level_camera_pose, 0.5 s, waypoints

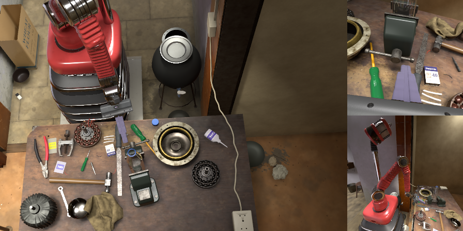R -238 1590 557, 21 60 -77, -97 0 -26, 0. Camera 2101, -2 92 39, 100 2 0
R441898389521560423403500474000

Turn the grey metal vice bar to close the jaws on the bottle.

R436896382521560422403500474000
